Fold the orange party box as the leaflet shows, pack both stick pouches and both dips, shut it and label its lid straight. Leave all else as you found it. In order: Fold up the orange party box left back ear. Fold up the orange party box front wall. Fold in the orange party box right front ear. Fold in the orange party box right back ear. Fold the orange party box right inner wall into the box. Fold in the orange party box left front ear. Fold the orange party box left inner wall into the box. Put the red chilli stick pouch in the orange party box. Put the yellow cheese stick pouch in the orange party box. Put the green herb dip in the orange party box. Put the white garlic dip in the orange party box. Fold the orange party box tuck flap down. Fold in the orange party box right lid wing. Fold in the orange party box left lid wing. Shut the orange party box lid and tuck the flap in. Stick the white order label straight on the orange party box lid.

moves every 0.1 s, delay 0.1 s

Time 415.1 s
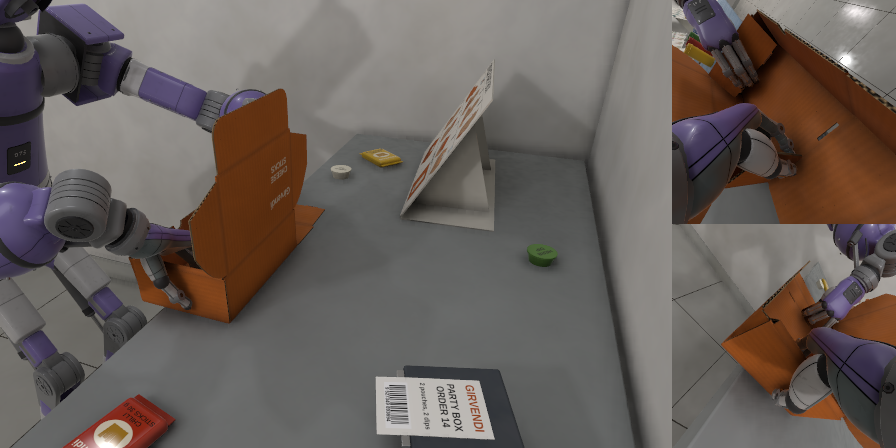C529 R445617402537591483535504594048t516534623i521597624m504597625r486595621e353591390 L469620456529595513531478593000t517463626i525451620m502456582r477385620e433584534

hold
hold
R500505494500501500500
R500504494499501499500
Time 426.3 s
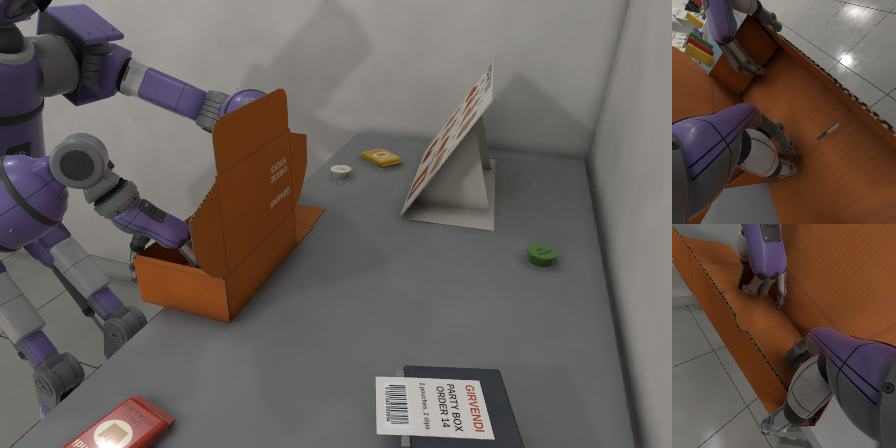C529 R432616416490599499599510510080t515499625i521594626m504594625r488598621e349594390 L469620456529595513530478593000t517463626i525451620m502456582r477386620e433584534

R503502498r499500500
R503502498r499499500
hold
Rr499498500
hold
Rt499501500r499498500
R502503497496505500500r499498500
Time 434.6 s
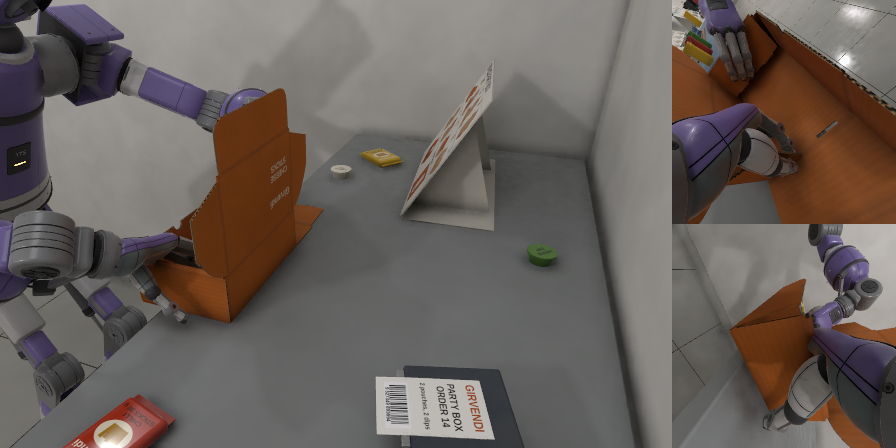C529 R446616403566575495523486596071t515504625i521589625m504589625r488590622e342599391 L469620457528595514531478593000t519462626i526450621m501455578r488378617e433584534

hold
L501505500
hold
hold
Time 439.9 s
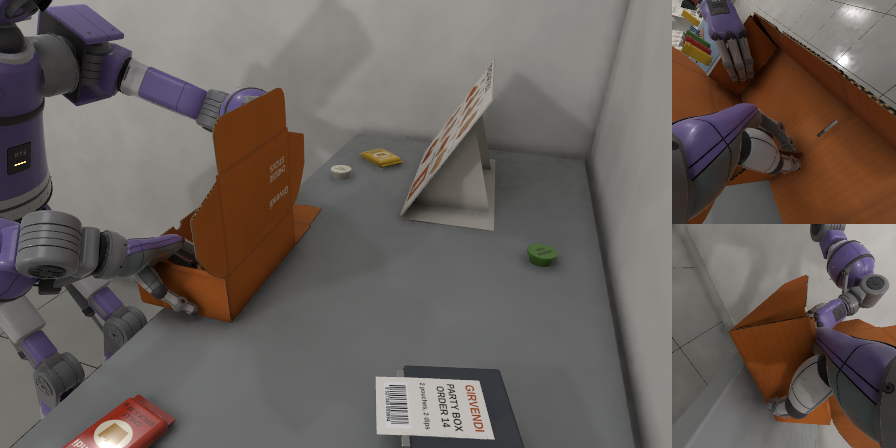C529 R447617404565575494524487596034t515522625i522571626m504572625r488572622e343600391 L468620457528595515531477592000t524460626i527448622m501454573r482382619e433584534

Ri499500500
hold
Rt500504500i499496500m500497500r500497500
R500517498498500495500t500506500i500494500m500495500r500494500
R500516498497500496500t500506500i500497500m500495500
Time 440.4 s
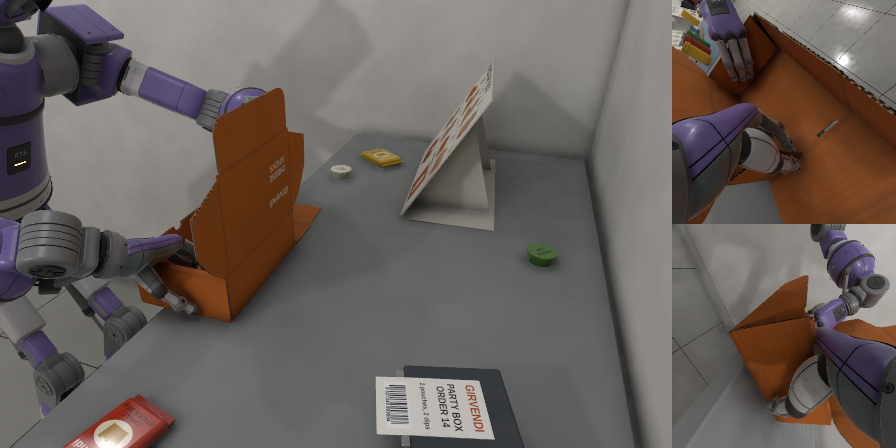C529 R447618404565576493524487596032t515524625i521570626m504570625r488570622e343600391 L468620457528595515531477592000t524460626i527448622m501454573r482382619e433584534

R500514498496500496500t500501500i500500499m500495500r500494500
R499513497496501496500m500495500r500494500
R499511497496501496500m500495500r500494500 Lt504485495r500500501
R499510497496501497500t501511497i500494499m500498499r500498500
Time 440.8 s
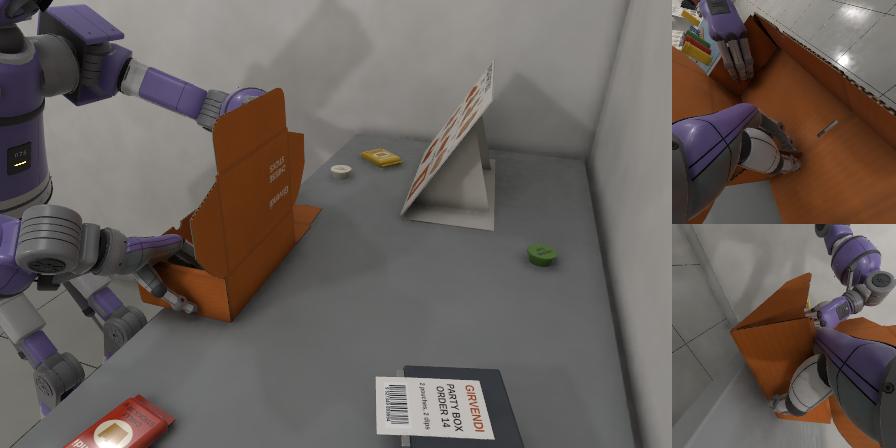C529 R447618403564576489527491596027t515526625i521569625m504565626r488563622e343599391 L469620457528595515531477592000t524460626i527448622m501454573r482382619e433584534

R498509497496501498500t502527491i500485497m500494497 Lt505484495r499500501
R498508497496502498500t505540481i499477492m500489494r500498499 L501503500
R498508497496502498500t505539480i499477491m500488494r500496498 Lr499501500
R498507497496502498500t505537481i499480492m500490496r501493498
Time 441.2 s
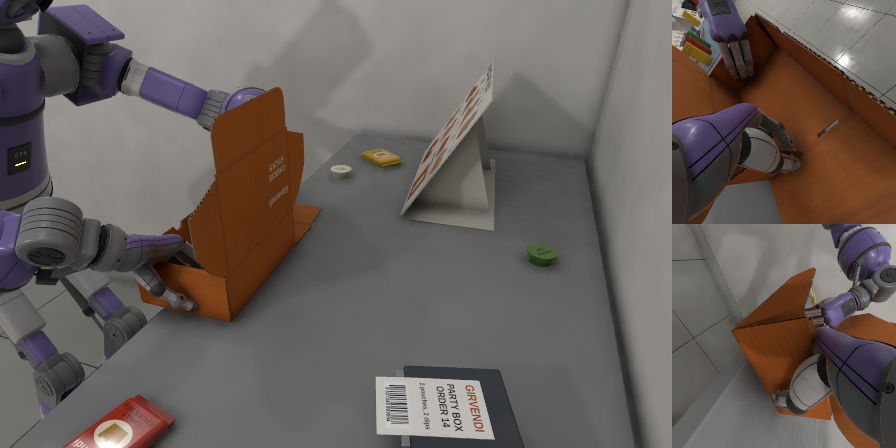C529 R446618402562577483530496595010t515535622i520560624m504560623r488561622e342599390 L469619457528595514531477592000t525460626i527447622m501454573r482382620e433584534

R498507497497502498500
R499506497497502498500t506535481i500482493m501490497 Lr500500499
R498506496496502499500i501480492m501489496r500494498 Lt504484495r501500499
R498506495496502499500t506535480i501479491m501488495 Lt505484495
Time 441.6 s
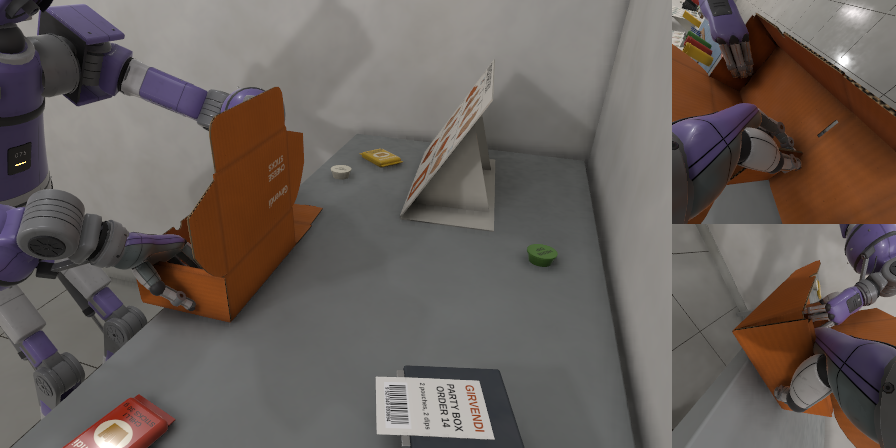C529 R446618401559577476535502594006t515539622i520559624m504559624r488559621e342598389 L469620457528595514531477592000t526460626i527447622m501454573r481383619e433584534

Rm500487495 L500503501
hold
Lm500500499r500500501
Rt505536479m501489496r501494498
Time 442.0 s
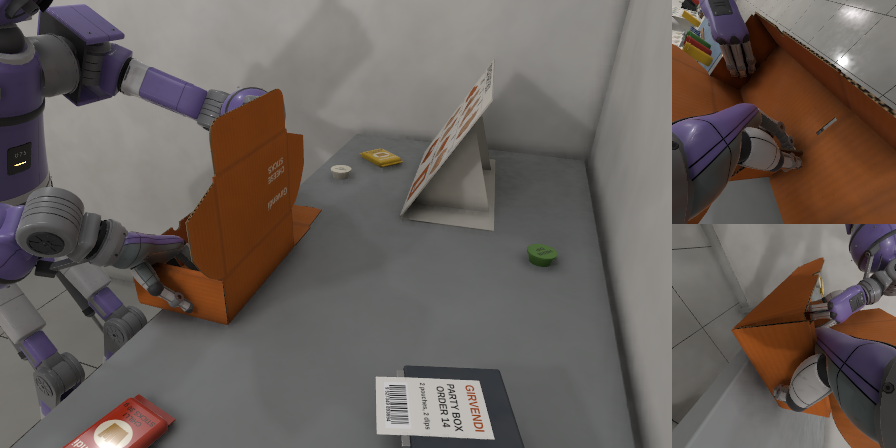C529 R446618400560576475536503593005t516538623i525558624m503558624r487558621e341598389 L469620457528595514531477592000t527459626i528446622m501454573r482382618e433584534

L501504501
Lt504485495m500500499
Lt505485495m500499498
Lt505484495m500499497
hold
Ri494479490r500493497
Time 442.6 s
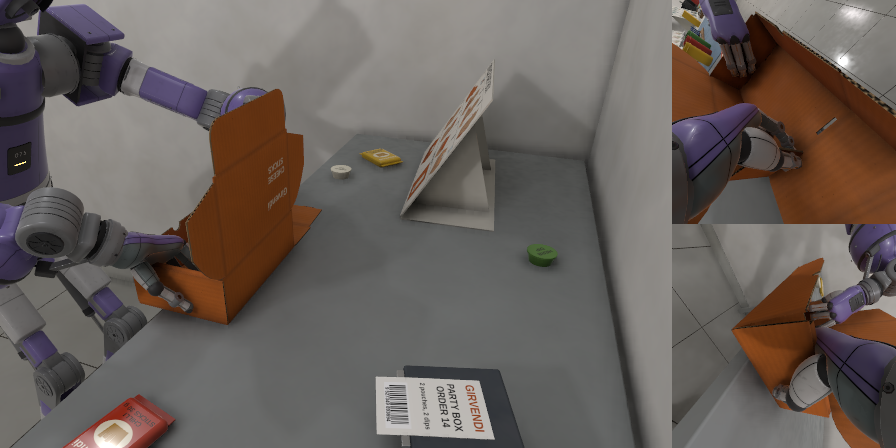C529 R446618400560576475535503593005t516538623i525558624m504558624r488558621e341598389 L469619457528595514531477592000t528459626i528446622m501453571r482382619e433584534

L501504501m500500499
hold
hold
L499498501501500497500t501492498i496508497
L498493501499500495500t499500500i500501500m500501500
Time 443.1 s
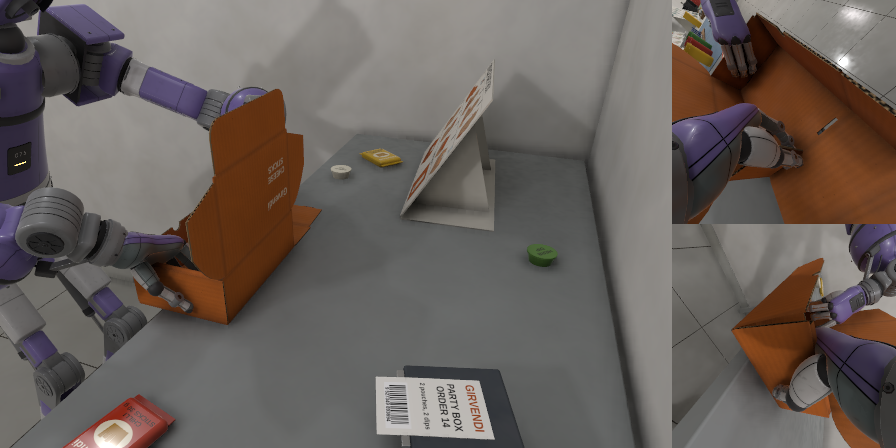C529 R446618400560576475535503593005t516538623i525557624m504558624r487557621e341598389 L469619457527595514531478592000t529458626i528445623m502452570r482382619e433584534

L497491500495501491500t500501500i500499500m500500501
L496492498490502488500t500501500i501498500m500499501
L494494498487502487500t501501500i501497500
Rt505537479i494479490m501491496 L494494498486503487500t499502499i501496500m501500503r500501500
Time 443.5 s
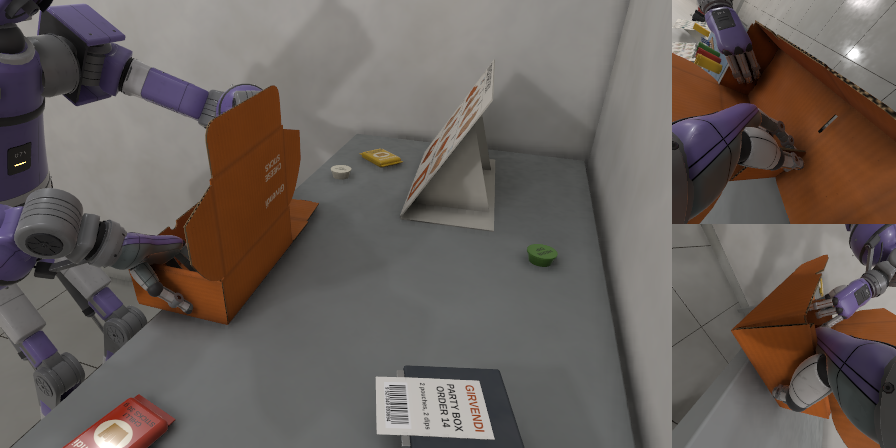C529 R446618400560576475535503593005t516538623i525557624m504557624r487557621e340599389 L468616456538592505531482594000t529461626i529444623m502452570r482382619e432586540

L494494498486503488500t493507498i498495502m503502527r503505501
L494495498487503489500t488511496i495495502m504493540r504508502
L496498498492502493500t488511496i495497502m503490538
Lt489504497i494499501m500473531r503508501
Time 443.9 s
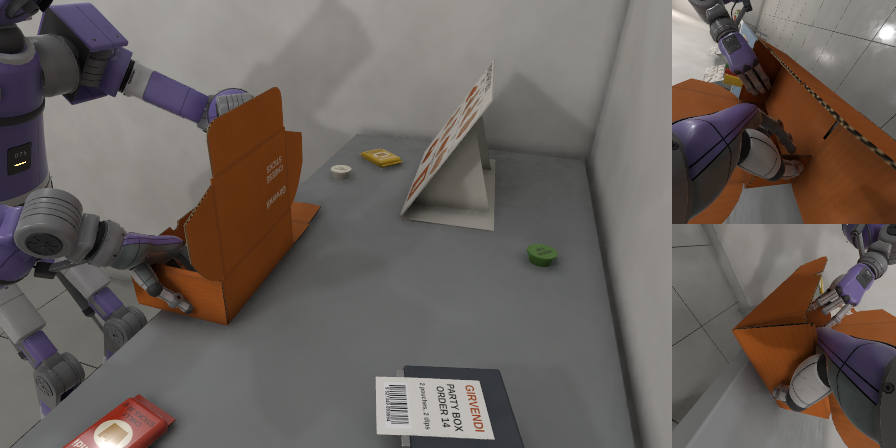C529 R446618400560576474536503593005t516537623i524557624m505557624r487557621e340599389 L466613455554583485532496594006t523467625i527438624m504454594r484387621e428591551

Rm499492497r501493497 L501501499t496493498i496502499m498480517r502512500
L501501500500500500500t499489500i497503499m498487509r501515500
Lt502489500i499504499m499498502r500517500
Lt501492499m500502500r500517500
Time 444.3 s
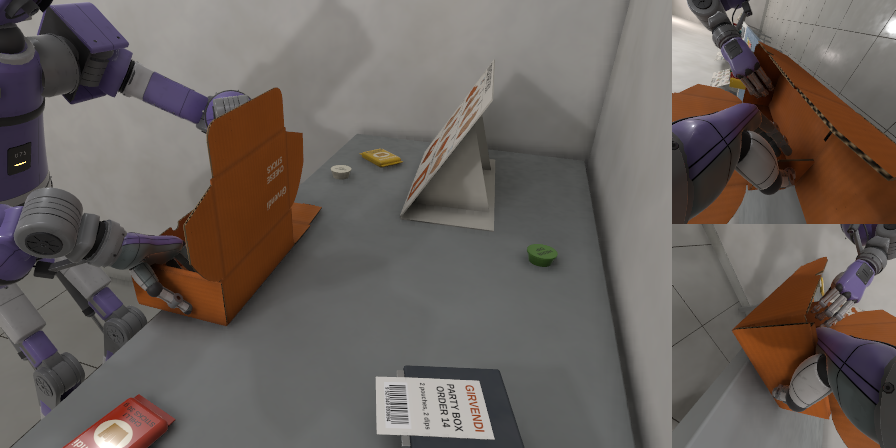C529 R445618400560576474536504593005t516537623i524557624m504557624r487556621e340598389 L466613455556581483533497594019t515468622i521439624m504429625r487401621e427592552

Lt501494498i499502499r500518500
Lt501494498i499503499m500502499r500515500
L499501494501501500500t500498500i499500500m500501500r500511500
L496501486503504499500t499509502i500492501m500497500r500504500
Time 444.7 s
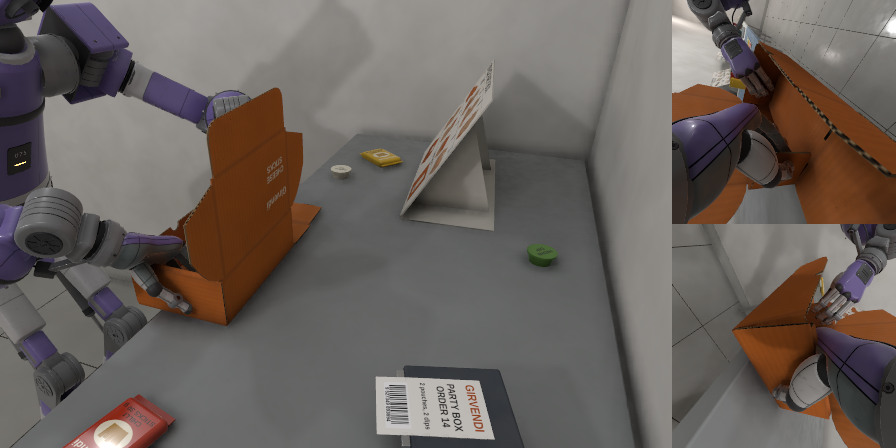C529 R445618400560576474536504593005t516537623i524557624m504557624r487556621e340598389 L466613455556581483533497594009t516460621i520442623m504431624r487422622e427592552

L495500481504506499500t499520503i501484502m500493501r500498500
L496500480505506499500t499521502i501483502m500493501
L497502479505507498500t500518501
L499502479506509498500t500512500i500495500m500498500
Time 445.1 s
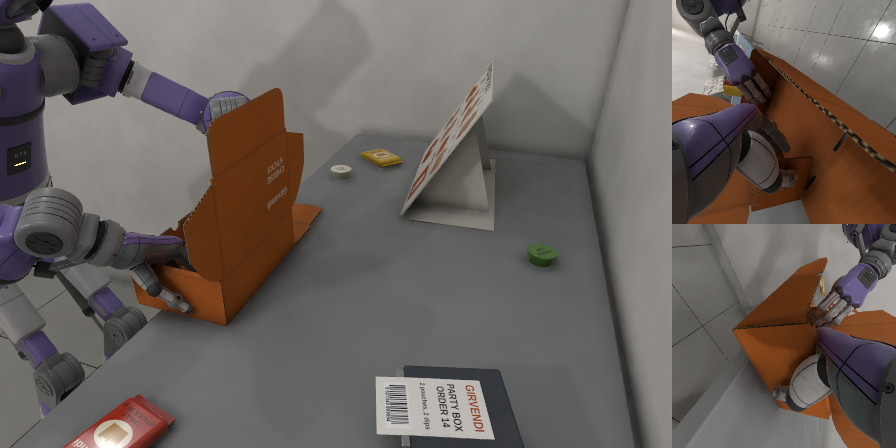C529 R445618400560576474536504593005t516537623i524557624m504557624r487556621e340598389 L464613447556581483541491591039t515479624i521426626m504425625r487424622e430590542

L502503480506509498500t500507500
L506503483505508497500t499503500
Rt506538478i496478489m501492497r501493496 L508503484504508496500
L509502486504507496500t498498500
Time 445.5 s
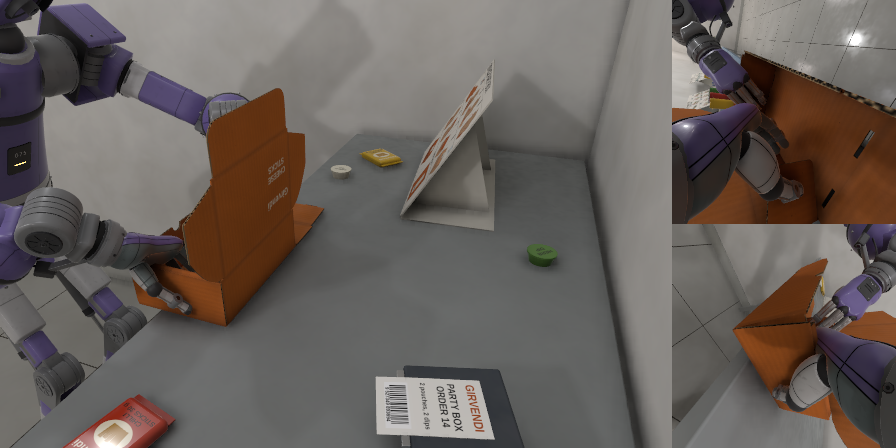C529 R445618400560576473536504593005t516537623i524557624m504557624r487556621e340598389 L465614439557580482551482584050t516488624i521424625m504424625r487423622e432587533

L507502490503505497500t498497500
Ri498480490r501494497 Lt498496500
L501502498t498495500
L500501499
